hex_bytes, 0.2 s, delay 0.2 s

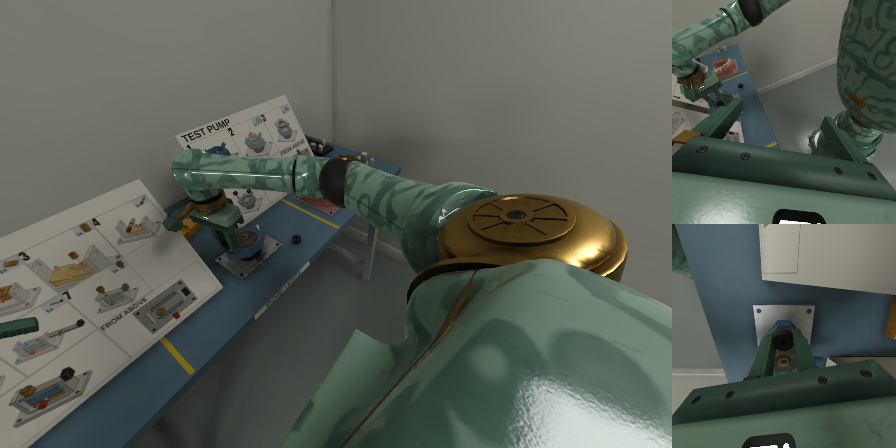R -270 469 424, 0 100 0, -93 0 37, 25. L -298 274 62, 72 46 52, 39 35 -85, 110. Base. Camera 553, 0 69 73, 100 0 0

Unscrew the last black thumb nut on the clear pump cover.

8008008008038062CCFFF800800800800800800000800800800
